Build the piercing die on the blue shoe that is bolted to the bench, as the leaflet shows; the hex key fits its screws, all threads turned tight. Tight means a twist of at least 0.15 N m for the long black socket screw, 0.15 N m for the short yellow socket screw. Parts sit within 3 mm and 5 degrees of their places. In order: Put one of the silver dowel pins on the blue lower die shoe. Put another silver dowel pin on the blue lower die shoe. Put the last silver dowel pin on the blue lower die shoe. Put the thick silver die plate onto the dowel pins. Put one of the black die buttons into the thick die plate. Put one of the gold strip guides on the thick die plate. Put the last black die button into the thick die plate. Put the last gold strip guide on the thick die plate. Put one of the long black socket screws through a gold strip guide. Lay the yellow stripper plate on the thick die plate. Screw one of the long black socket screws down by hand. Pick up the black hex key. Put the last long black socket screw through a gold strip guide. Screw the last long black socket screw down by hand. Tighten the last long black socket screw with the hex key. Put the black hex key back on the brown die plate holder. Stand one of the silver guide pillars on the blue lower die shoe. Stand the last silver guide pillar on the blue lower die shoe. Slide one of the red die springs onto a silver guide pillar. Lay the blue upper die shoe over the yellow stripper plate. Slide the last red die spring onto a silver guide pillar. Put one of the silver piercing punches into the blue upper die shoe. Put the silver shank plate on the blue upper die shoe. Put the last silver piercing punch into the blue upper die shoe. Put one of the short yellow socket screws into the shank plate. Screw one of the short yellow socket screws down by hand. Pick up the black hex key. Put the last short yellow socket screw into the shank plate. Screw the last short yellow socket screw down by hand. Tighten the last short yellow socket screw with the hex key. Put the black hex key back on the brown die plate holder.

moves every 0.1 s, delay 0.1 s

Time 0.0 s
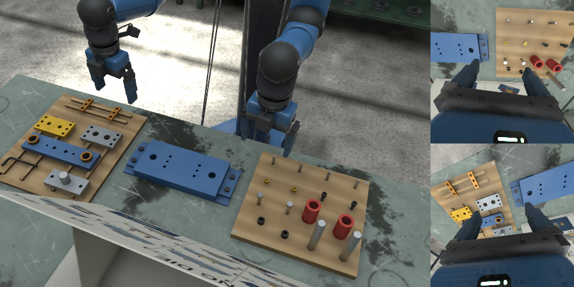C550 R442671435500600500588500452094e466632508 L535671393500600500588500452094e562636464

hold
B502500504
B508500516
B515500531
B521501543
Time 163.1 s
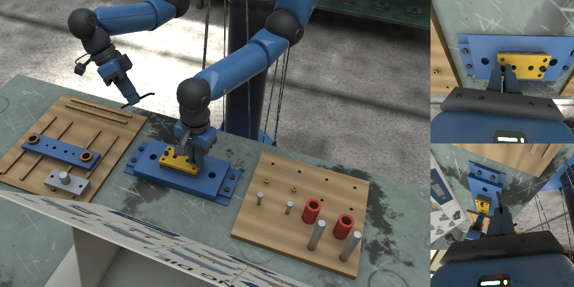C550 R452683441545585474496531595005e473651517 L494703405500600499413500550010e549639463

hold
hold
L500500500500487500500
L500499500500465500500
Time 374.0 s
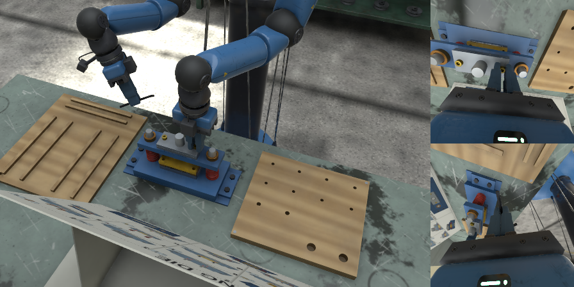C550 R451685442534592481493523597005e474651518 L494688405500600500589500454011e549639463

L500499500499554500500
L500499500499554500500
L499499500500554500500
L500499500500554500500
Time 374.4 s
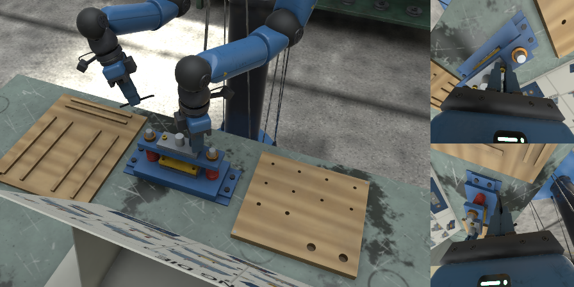C550 R451685442534592481493523597005e474651518 L494688405500600500526500403011e549639463

L500499501500553501500
L500499501500553501500
L500499501500554500500
L500499501500554500500
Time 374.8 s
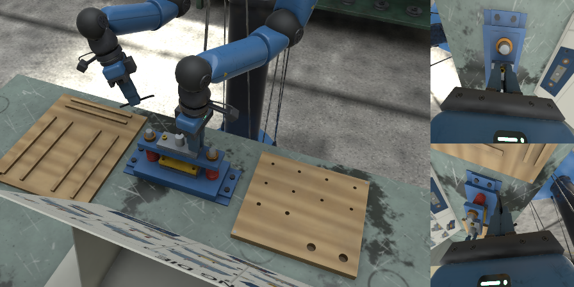C550 R451685442534592481493523597005e474651518 L494688405500600500446500416011e549639463

L500499501500554500500
L500499501500554500500
L500499501500554500500
L500499501500554501500
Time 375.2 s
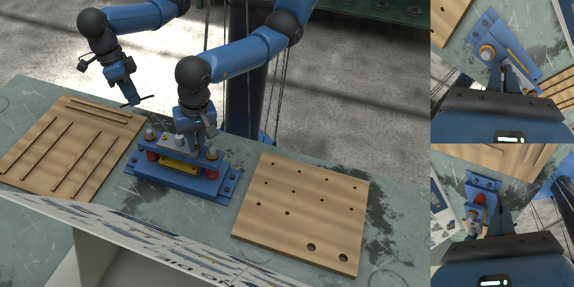C550 R451685442534592481493523597005e474651518 L494688405500600501402500483011e548639462

L500499501500550501500
L500499501500530500500
L500499501500510500500
hold
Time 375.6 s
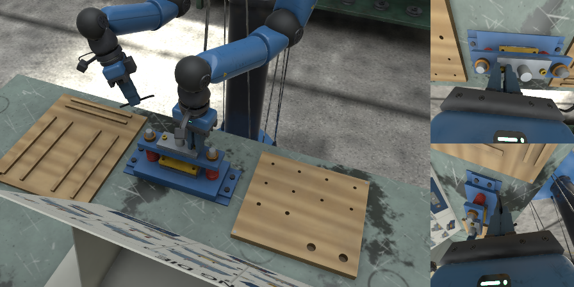C550 R451685442534592481493523597005e474651518 L494688405500600500412500548011e548639462

hold
L500499501500500500510
L500499501500500500508
hold
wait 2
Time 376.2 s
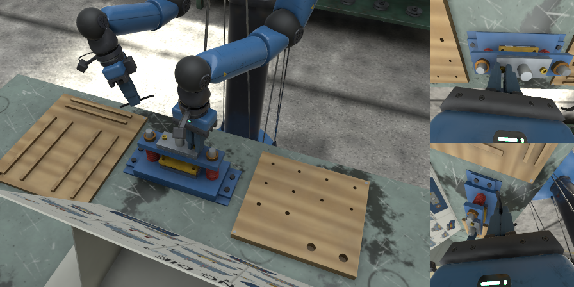C550 R451685442534592481493523597005e474651518 L494688405500600501413500549017e548639463

hold
L500500500500497500500
L500500499500479500500
L500500499500460500500
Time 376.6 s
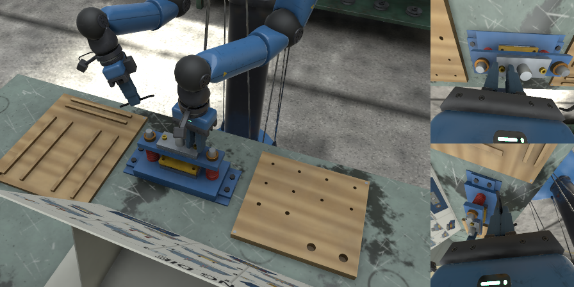C550 R451685442534592481493523597005e474651518 L494688405500600500410500544019e548639463

L500500500500452500500
L500500501500450500500
L500499501500450500500
L500499500500450500500
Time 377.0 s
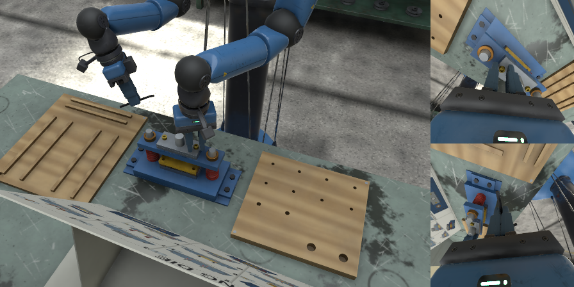C550 R451685442534592481493523597005e474651518 L494688405500600500404500472019e548639463

L501500500500450500500
L501500500500451500500
L500500500500451500500
L500500500501450500500
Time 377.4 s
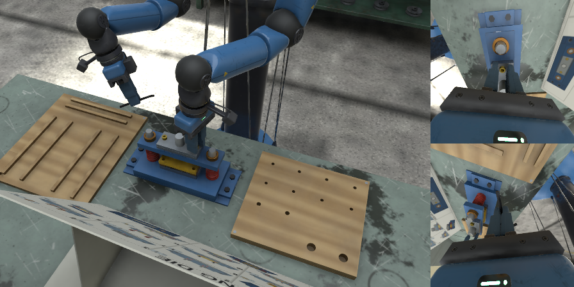C550 R451685442534592481493523597005e474651518 L494688405500600500450500413019e549639463

L500499500501450500500
L500499500500451500500
L500500500500451499500
L500500501500450500500
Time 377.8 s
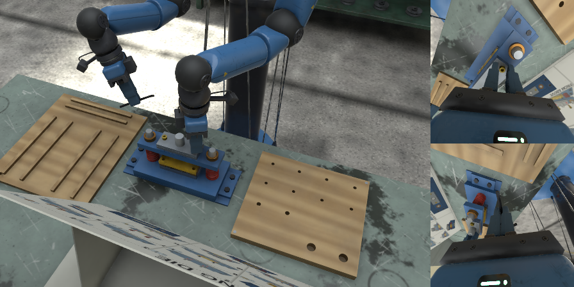C550 R451685442534592481493523597005e474651518 L494688405500600500524500403019e549639463

L500499500500450500500
L500500500501450500500
L500500500500451500500
L500500500500450500500
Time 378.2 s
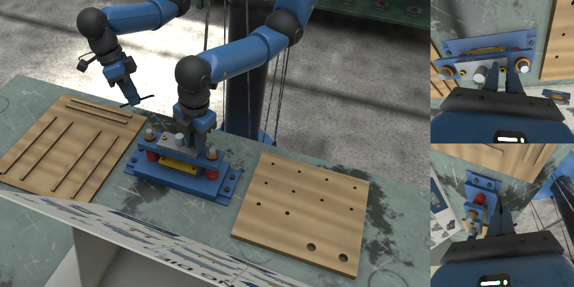C550 R451685442534592481493523597005e474651518 L494688405500600500585500447019e548639462

L500500500500450500500
L500499500500451500500
L500499501500451500500
L500500501500454500500
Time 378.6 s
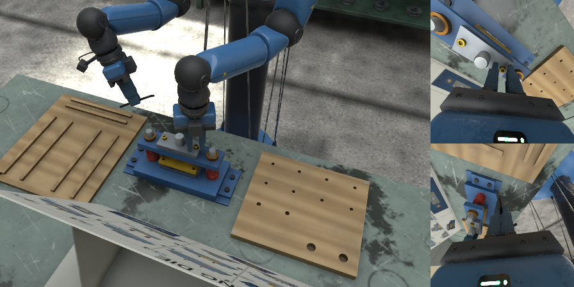C550 R451685442534592481493523597005e474651518 L494688405500600500598500520019e548639463

L501500500500471500500
hold
hold
L500500500500500500480
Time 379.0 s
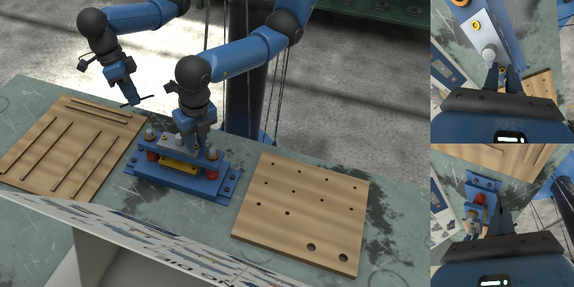C550 R451685442534592481493523597005e474651518 L494688405500600500585500552019e548639463

hold
hold
hold
hold
hold
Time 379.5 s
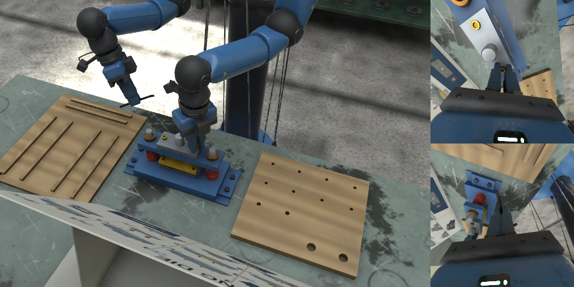C550 R451685442534592481493523597005e474651518 L494688405500600500585500552011e548639463

L500499500500504500500
L500499500500521500500
L500499500500540500500
L500499500500548500500
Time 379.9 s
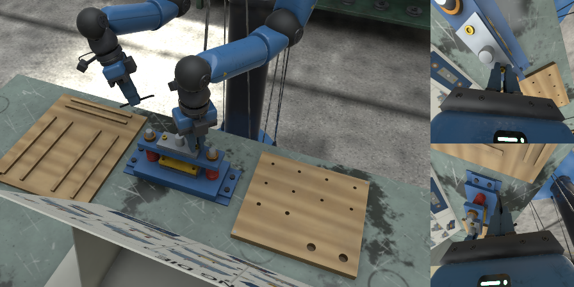C550 R451685442534592481493523597005e474651518 L494688405500600500595500532011e548639463

L500499500500549500500
L500499500500550500500
L500499500500550500500
L500499500500550500500
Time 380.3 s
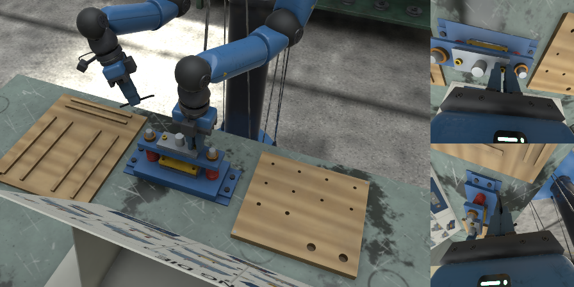C550 R451685442534592481493523597005e474651518 L494688405500600500590500457011e548639463

L500499500500549500500
L500499500500549500500
L500499501500550500500
L500499501500550500500
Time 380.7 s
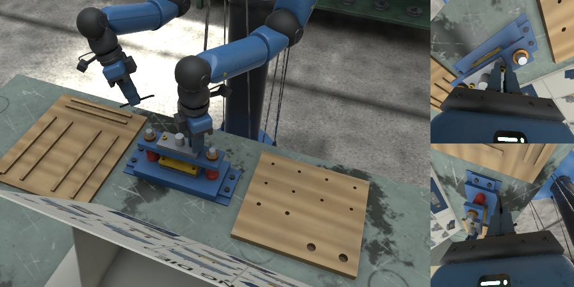C550 R451685442534592481493523597005e474651518 L494688405500600500527500404011e548639463

L500499501500550500500
L500499501500549500500
L500499500500549500500
L500499500500550500500
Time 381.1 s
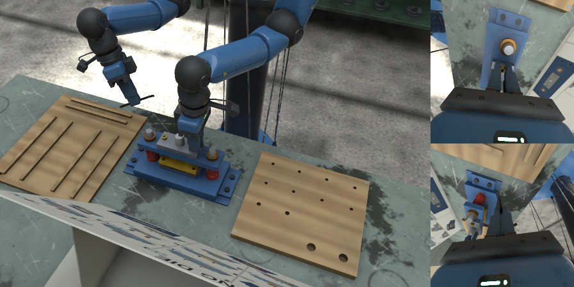C550 R451685442534592481493523597005e474651518 L494688405500600500462500408011e548639463

L500499501500550500500
L500499501500549500500
L500499501500550500500
L500499501500550500500
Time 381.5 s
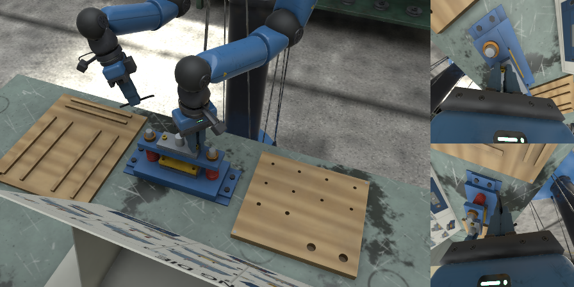C550 R451685442534592481493523597005e474651518 L494688405500600500408500460011e549639463

L500499501500550500500
L500499501500550500500
L500499501500546500500
L500499500500528500500
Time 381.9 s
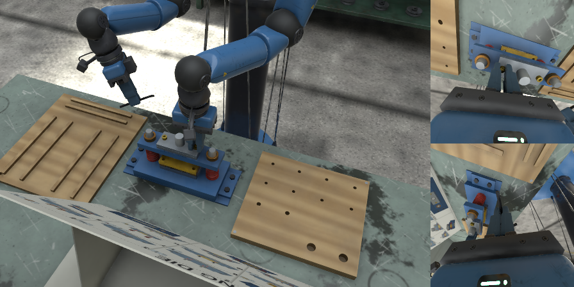C550 R451685442534592481493523597005e474651518 L494688405500600500406500534011e549639463

L499499500500510501500
hold
L499499500500500500500
hold
L499499500500500500510
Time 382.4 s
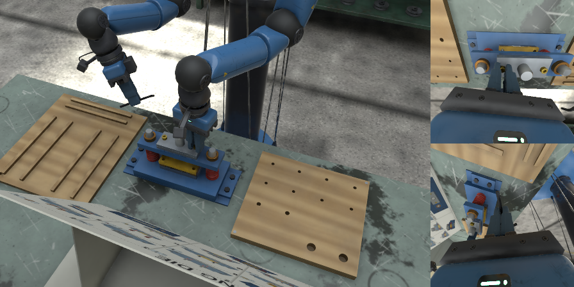C550 R451685442534592481493523597005e474651518 L494688405500600500413500549011e549639463

L500499500
hold
L500498500
L500496501
L500487501
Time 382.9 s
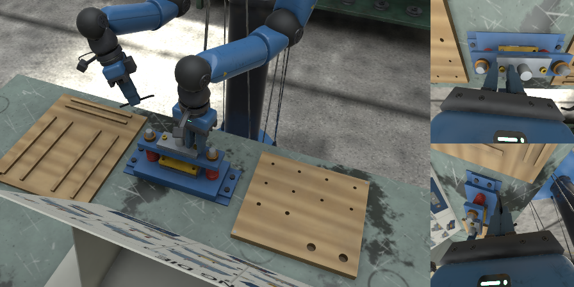C550 R451685442534592481493523597005e474651518 L494688405500600500413500549021e548639463

L501479501500500500505
L502477501500499501500
L503479503501497502500
L503487504501493503500
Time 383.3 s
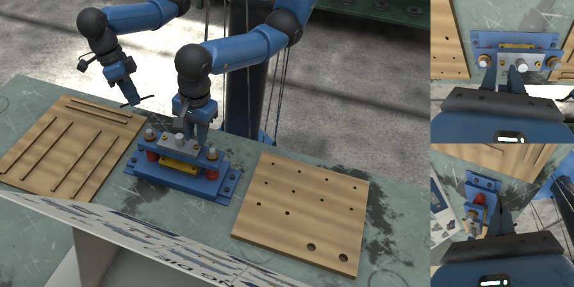C550 R451685442534592481493523597005e474651518 L494680406499600500413499549026e548638462

L503496504502488506500
L504501506503483509500
L506502508503478510500
L508503510503474513500
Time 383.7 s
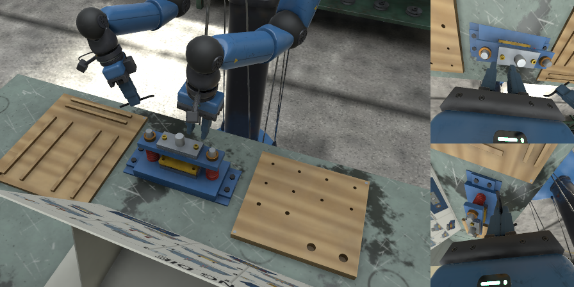C550 R451685442534592481493523597005e474651518 L496677408490599502406490532026e552641464

L509504512503470515500
L510504512504469516500
L509504511506469516500
L508504511511470515500
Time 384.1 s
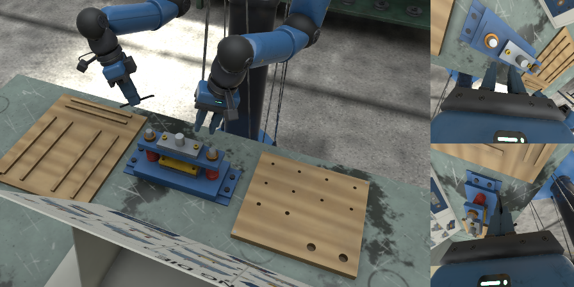C550 R451685442534592481493523597005e474651518 L499679412468595497406468489026e564647475

R502500499 L507503510515472516500
R509501497 L507502510516474516500
R519501494 L507502510517474516500
R528501492 L507502509517473516500
